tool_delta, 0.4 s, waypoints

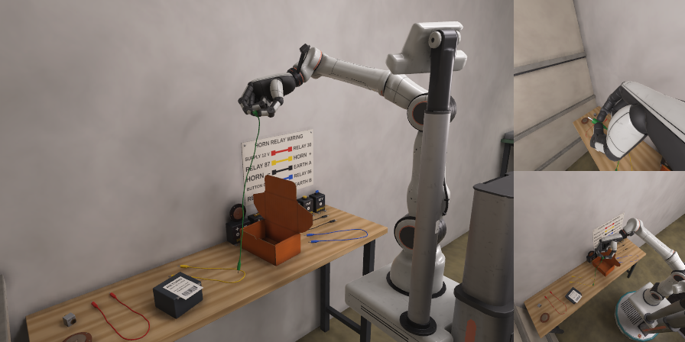R -12 149 1096, -29 70 -65, -95 -11 31, 0, tips 25 53 154, 26 78 156, 9 64 88, -14 62 79, -31 59 72. Base. Camera 761, -1 28 96, 100 5 0

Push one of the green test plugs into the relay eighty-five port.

R526496441488503511500t505528482i506474481m500501499r500500500l501500500
